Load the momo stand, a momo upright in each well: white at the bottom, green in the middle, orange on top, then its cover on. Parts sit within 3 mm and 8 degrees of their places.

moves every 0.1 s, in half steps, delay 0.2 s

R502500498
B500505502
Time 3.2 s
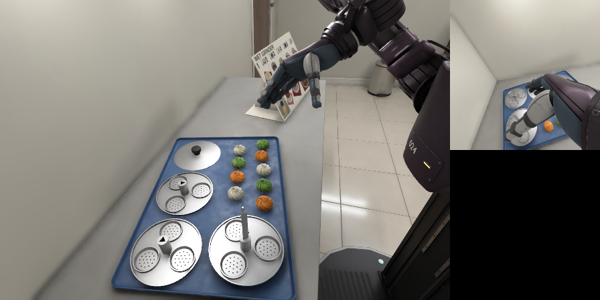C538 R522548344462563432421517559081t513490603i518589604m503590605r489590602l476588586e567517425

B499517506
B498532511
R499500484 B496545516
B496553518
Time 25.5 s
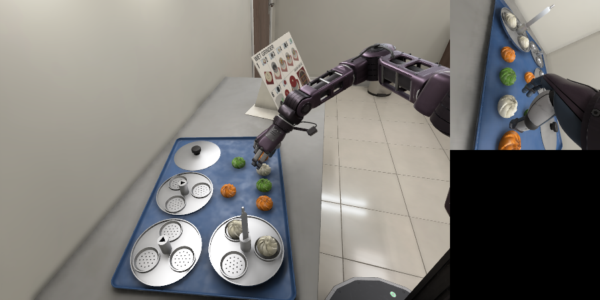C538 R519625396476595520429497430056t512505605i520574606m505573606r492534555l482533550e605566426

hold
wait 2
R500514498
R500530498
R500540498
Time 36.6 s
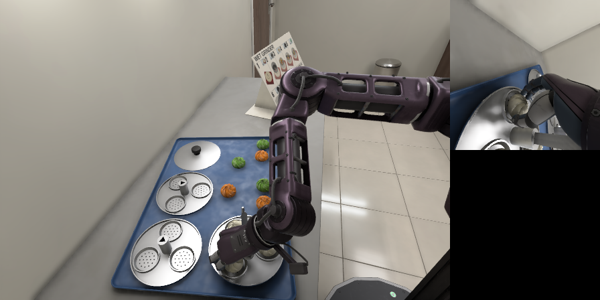C538 R492628317490595529403497475041t512513605i520566605m505567605r492534555l482534549e535558370

R500500500
R500502502
R500504504t500511500i500488500m500489500
Rt500503500i500499500m500499500
Rr500500499l500500499
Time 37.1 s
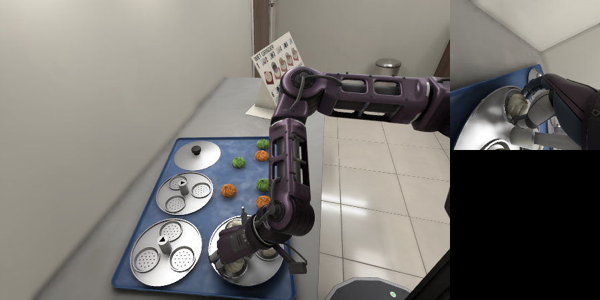C538 R491629317490595529403497475043t512512605i520567605m505567605r492534555l482533550e535558370

R502500498t501502499i499501499
Rr500501498
R502498498
R502496498i500497500m500499500l501501499
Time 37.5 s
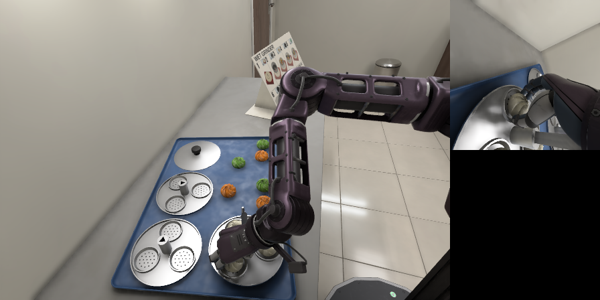C538 R491629318490595529403497475040t512513605i520567605m505566605r492534554l482533549e535558370

hold
hold
R502498498t500502500
R502496498
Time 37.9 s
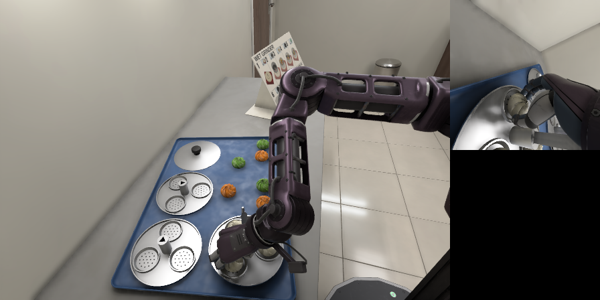C538 R491628318490595529403497475039t513514604i520566605m505565605r492535553l482534548e535558370

hold
R502496498
R501498494m500499500
Rt500502500
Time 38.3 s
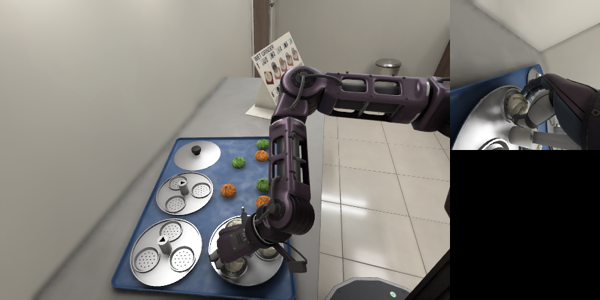C538 R491628318490595529403497475038t513514604i520565605m505565605r492535553l483534548e535557370

hold
R502500498
R502502498t500499500i500501500m500501500r500499501l500500501
Rt500497500i500502500m500503500r499500502
Rt500496500i500502500
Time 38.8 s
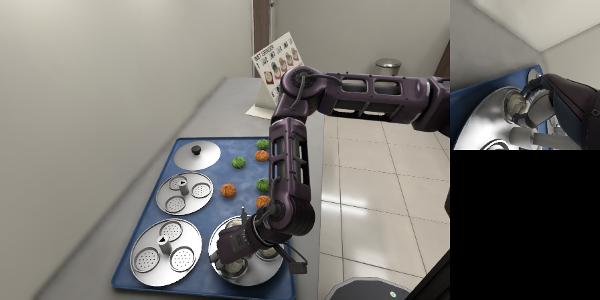C538 R491628317490595529403497475036t513515604i520565605m505564605r492535553l483534548e535558370

Ri500502500r500500501l500500501
Rl500499501
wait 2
R502500500
R500502502t500506500i500494500m500494500
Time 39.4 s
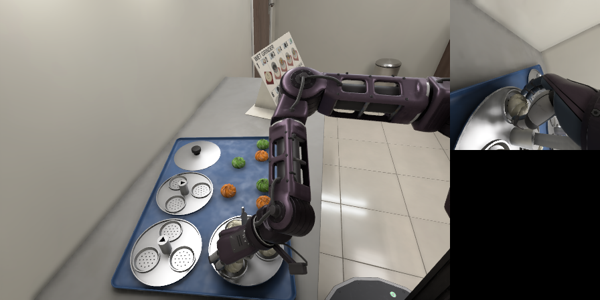C538 R491628317490595529403497475043t512511604i520567605m505567605r492534555l482533550e535558370

Rt500502500i500498500m500498500
Rt500504500r500500499l500500499
Rr500500498l500500498
Rt501504500i499498500m500499500
hold
Rl500501499
Rt500503500r500500499
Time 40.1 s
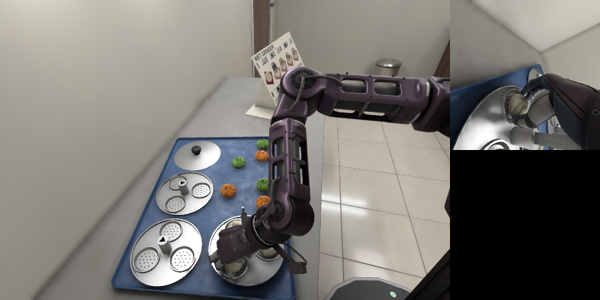C538 R491629317490595529403497475039t512514605i520566605m505564605r492534553l482533548e535558370

hold
R502498500
hold
hold
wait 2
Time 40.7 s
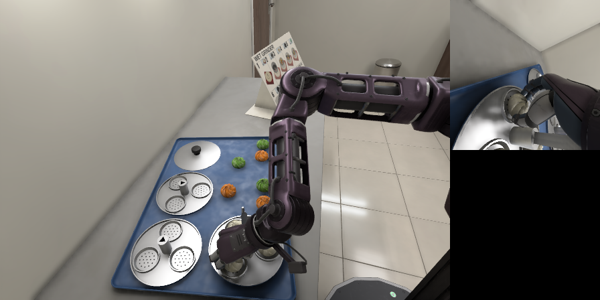C538 R491628317490595529403497475038t512514605i520566605m505564605r492534552l482534547e535558370

R502496498t500504500i500496500m500499500
R502496496
R501496494t500504499m500498499
R503498492t500504499i500496499
Rt500504499m500498499r500501499l501500499
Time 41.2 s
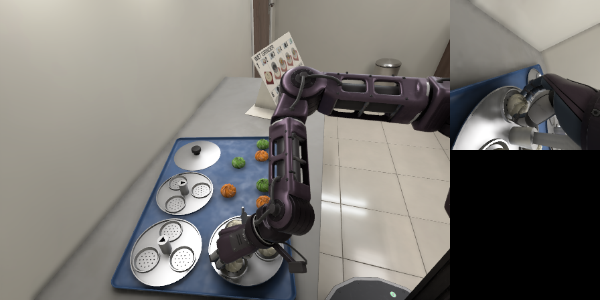C538 R491628317490595529403497475036t512515605i520565606m505563605r492534552l482534547e535558370

R503500494m500499500e500494496
hold
Rt501503500
R502500498m500499500
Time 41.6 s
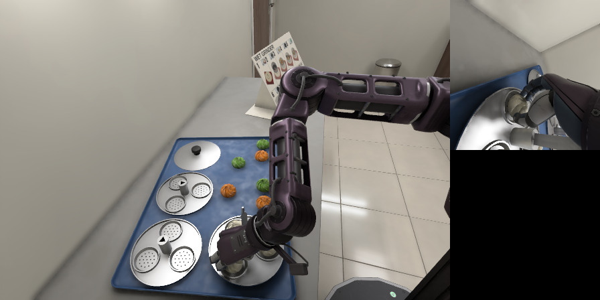C538 R492628316490595529403497475033t512517604i520563605m505562604r492535552l482534547e535557369

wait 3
R502500496
R503500494
hold
hold
R502502498t501502500
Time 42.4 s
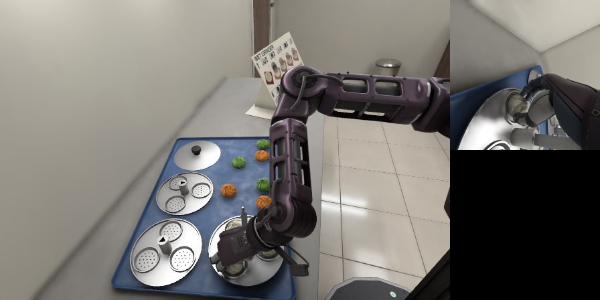C538 R492628316490595529403497475032t512517604i520563605m505562605r492535552l483534547e534557369

Rt500501500i500499500
R502504498t500499500i500501500m500501500
Rt500497500i500504500m500504500
Rt500496500i500504500m500504500
Ri500503500
hold
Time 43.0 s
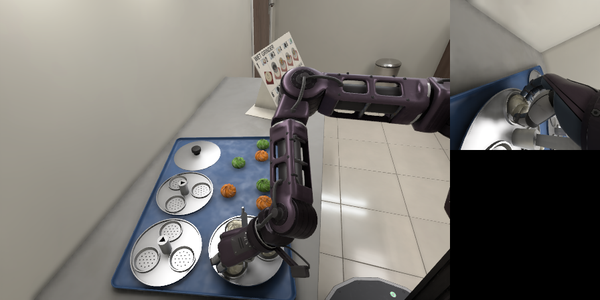C538 R492628316490595529403497475035t511516604i520564605m505563605r492535552l483534547e534557368

Rt501498500r500500501l500500501
R502492498m500501500r500499502
R500484498r500499503l500499502
R497472494496504500500l500499502
R495460490492512499500e502472496
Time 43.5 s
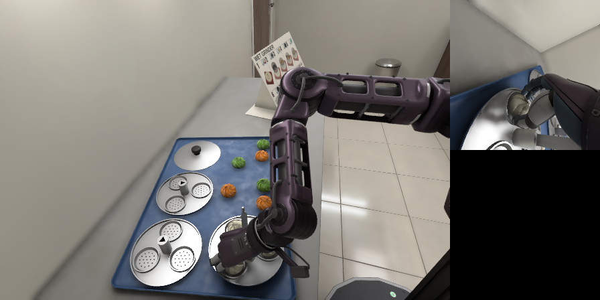C538 R492628316490595529403497475042t512512604i520567605m505566605r492534552l482534547e534557369

R487450487486518497500r499500501l500500501e503456488
R478442484482524498500l500500501e503458486
R471444489478528498500t501504500i500499500m500499500e504474496
R462454498478530498500i500498500r500500499l500500499e504486504
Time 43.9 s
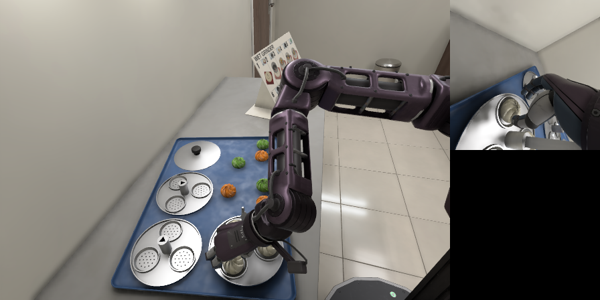C538 R490621314492597525402497482042t512512604i520567605m505567605r492534555l482533549e535552368

R455468510476530500500t500503500i500499500r501500500l501500500
R452482519476530502500t500499500r500500501l500500501
R450494525476528504500r500500501l500500501
R453504529478528504500t500498500
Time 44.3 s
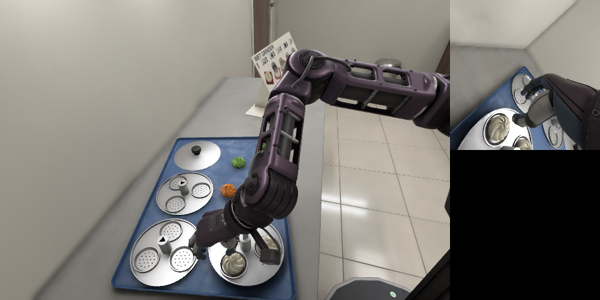C538 R481611314497600507400497506038t513515604i520566605m505566605r492534555l482533549e535549368

R455508529478530506500
R457510528479530508500
R457512528479530510500
R455516529477530510500
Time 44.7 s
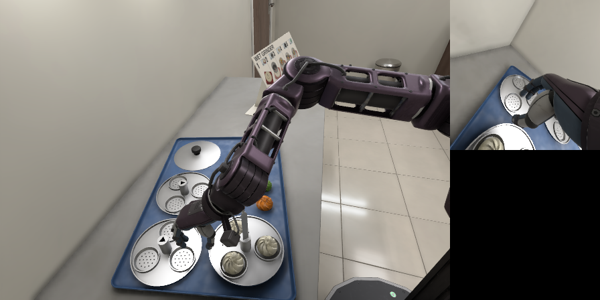C538 R472612319495600494403497524040t513514604i520566605m505566605r492534556l482533550e535553370

R453518529479530510500e498526500
R451518531479530512500e495524494
R453518529481528512500
R454520527485524511500
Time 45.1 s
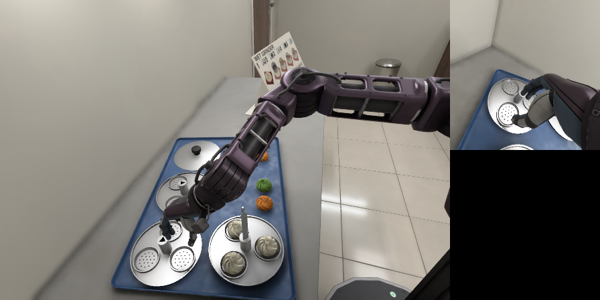C538 R462615325486597480411497545040t513513604i520566605m505566605r492534556l482533550e535559372

R462518520489518509500
R473512513493512507500
R486506505496508504500
hold
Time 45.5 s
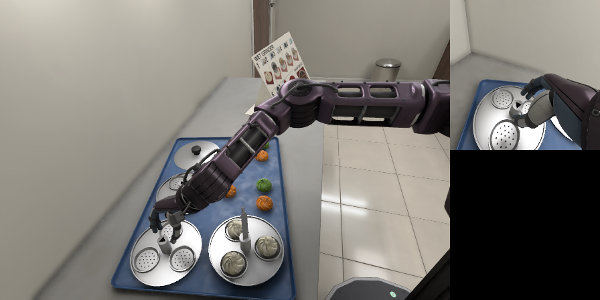C538 R452619330475593473420497560040t513513604i520566605m505566605r492534556l482533550e534564369

R500500498500500502500
hold
hold
R502514500
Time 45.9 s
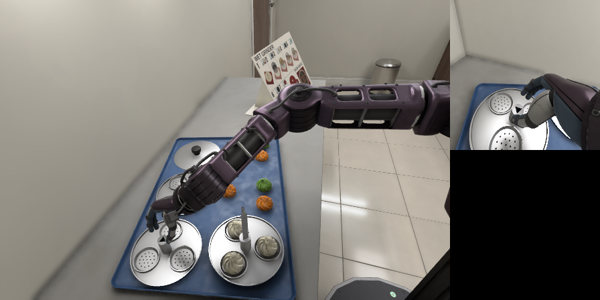C538 R450620331473592472422496563040t513513604i520566605m505566605r492534556l482533550e534566368

R502530498t500505500i500495500m500496500
R502538498
R502534498m500496500
R502522498t500504500i500496500m500496500
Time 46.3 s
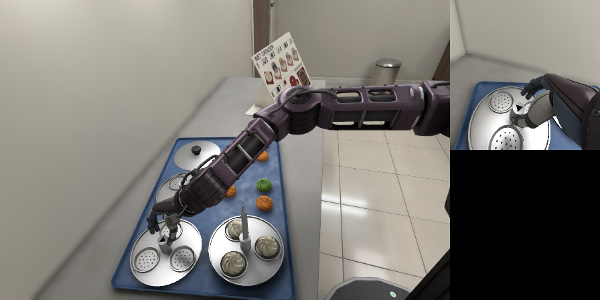C538 R450623331472592472422496563039t513514604i520565605m505565605r492534556l482533550e534568368

R502510498t500504500i500496500m500496500
Rt500504500i500496500m500496500
R502502498t500504500i500496500m500496500
Rt500504500i500496500m500496500
